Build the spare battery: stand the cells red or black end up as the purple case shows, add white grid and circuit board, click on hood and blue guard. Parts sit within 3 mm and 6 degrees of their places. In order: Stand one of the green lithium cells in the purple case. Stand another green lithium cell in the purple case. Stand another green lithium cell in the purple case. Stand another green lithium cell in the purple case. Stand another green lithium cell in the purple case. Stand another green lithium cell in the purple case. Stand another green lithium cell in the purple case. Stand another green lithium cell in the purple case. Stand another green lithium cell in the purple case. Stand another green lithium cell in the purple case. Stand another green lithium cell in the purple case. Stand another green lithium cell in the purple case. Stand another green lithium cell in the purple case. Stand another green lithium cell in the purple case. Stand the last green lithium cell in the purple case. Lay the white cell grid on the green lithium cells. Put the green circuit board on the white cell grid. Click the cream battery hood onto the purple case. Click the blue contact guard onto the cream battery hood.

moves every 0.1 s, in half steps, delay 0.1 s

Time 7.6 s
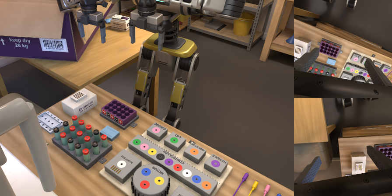C538 R437644534500600500587500451110e399620587 L499628486500600500587500451110e570583475

hold
B500500502
B501500508
B501500516
B502500524
B502500531
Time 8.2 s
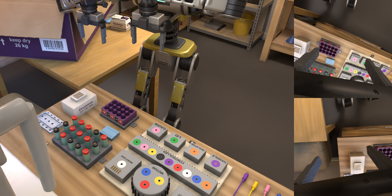C538 R438644532500600500588500453110e399620584 L501628485500600500588500453110e572583475

R501500498 B503500539
L503500499 B503500546
B503500553
B504500559
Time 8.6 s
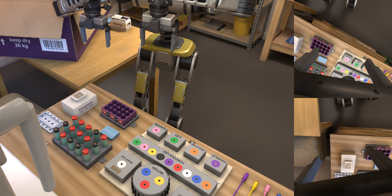C538 R444645521500600500593500463110e399620568 L512628482500600500593500463110e583584480

B505501564
B505501569
R503500499 B505500574
B505500578
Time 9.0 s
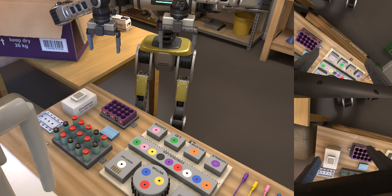C538 R456645505500600500598500481110e403620543 L531628479500600500598500481110e601584491

B505500580
B505501582
L502500501 B506501584
B506500585
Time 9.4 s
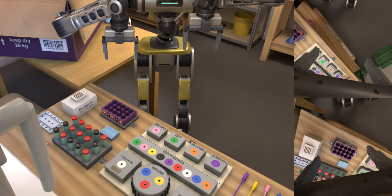C538 R476645489500600500600500504110e416620513 L554628482500600500600500505110e620584510

B506500585
B506500584
B506501582
B505501580
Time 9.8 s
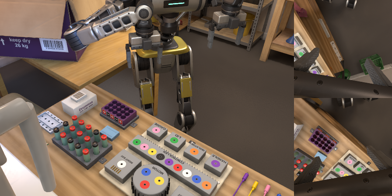C538 R500644478500600500596500529110e436620485 L578628490500600500595500530110e634584533

B505501577
B505500573
B505500568
L498500499 B504500563
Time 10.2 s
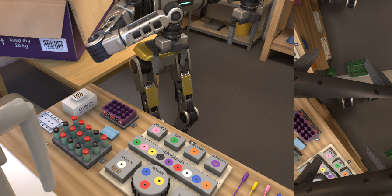C538 R525644473500600500586500550110e460620465 L597628502500600500586500551110e642584558

B504500558
B503500552
R498500499 B503500545
B503500538
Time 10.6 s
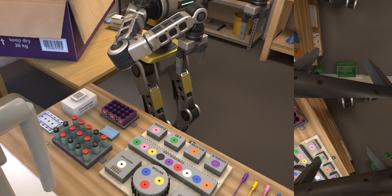C538 R543644473500600500576500565110e481620454 L609628514500600500576500565110e644584577

B502500530
L499500497 B502500523
B501500515
R498500499
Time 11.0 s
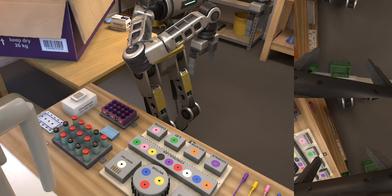C538 R553644474500600500570500572110e493620450 L615628522500600500569500572110e644584587

B505500501
B517500500
B532500500
B545500500
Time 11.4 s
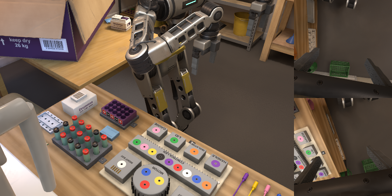C538 R555644473500600499569500573110e496620447 L617627521500600500568500573110e646584586

B555500500
B560500501
B561500501
B559500501
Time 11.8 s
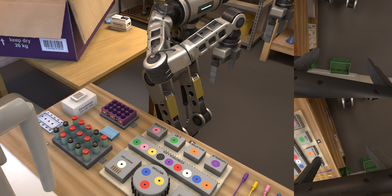C538 R572644457500600500569500573110e512620432 L633628506500600500568500573110e661583571

B553500500
B543500500
B531500500
B516500500
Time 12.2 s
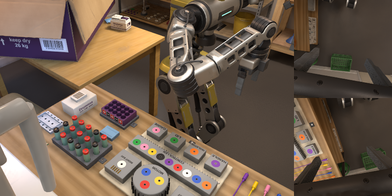C538 R589645441500600500569500573110e529620417 L651628490500600500568500573110e678584556

B504500498
B499500491
B499500480
L501500496 B500500469
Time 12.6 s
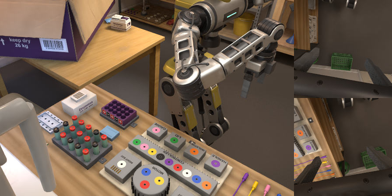C538 R591644439500600500569500572110e531620414 L653628487500600500569500572110e681584552

R499502497 B500500459
L498500499 B501500449
B501500441
R498500499 B500500434
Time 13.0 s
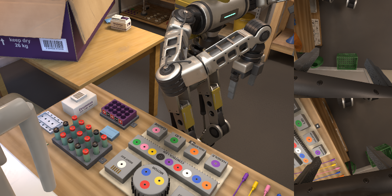C538 R579645436500600500577500563110e516620419 L646628477500600500577500564110e682584538

B500500429
B500500424
L498500499 B500500421
B500500419
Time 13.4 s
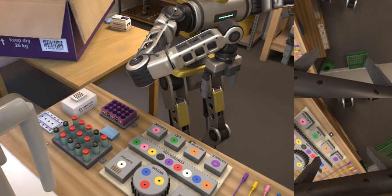C538 R558644435500600500589500546110e493620432 L632628461500600500588500547110e680584514

B500500419
B500500421
B500500423
B500500427
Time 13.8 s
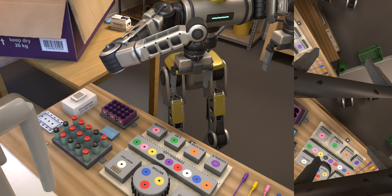C538 R534645440500600500597500524110e470620452 L612628447500600500597500524110e671583487

B500500433
B500500440
B500500448
B500500457
